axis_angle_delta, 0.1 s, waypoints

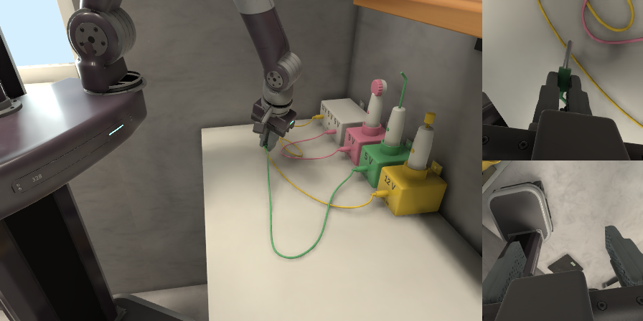R 262 -357 261, 0 0 -100, 0 -100 0, 94. L 348 370 69, -23 27 -93, 93 -22 -29, 13. Base. Camera 584 -338 477, -35 78 -52, 92 38 -4

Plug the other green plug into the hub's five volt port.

right position: 0.0 0.0 0.0; rotation: -0.79 -0.62 -0.04 0.1
left position: 2.1 12.2 -0.4; rotation: 0.16 -0.18 -0.97 20.2; gripper: 0.0
base: 0.0 0.0 0.0
